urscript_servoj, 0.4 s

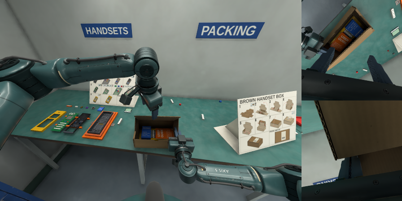R joints 44 40 -92 116 -42 -81 101, 486 -129 106, 99 -1 -11, 1 100 1, 2. L joints 103 20 -86 105 88 -92 25, 443 18 285, 29 -2 -96, 83 51 24, 75. Torso joints 366. Base. Camera 117 3 552, 82 2 -57, 3 -100 0
servoj([0.7641, 0.6989, -1.6043, 2.0252, -0.7326, -1.4151, 1.7693]) # right
rq_move(250) # right
servoj([1.8050, 0.3542, -1.4994, 1.8251, 1.5311, -1.6140, 0.4308]) # left
rq_move(81) # left
set_torso([0.366])
set_base([0.000, 0.000, 0.0000])

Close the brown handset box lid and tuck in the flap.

servoj([0.7643, 0.6996, -1.6026, 2.0218, -0.7140, -1.4128, 1.7650]) # right
rq_move(255) # right
servoj([1.7357, 0.2072, -1.5093, 1.3614, 1.5896, -1.6495, -0.4159]) # left
set_base([0.000, 0.000, -0.0001])
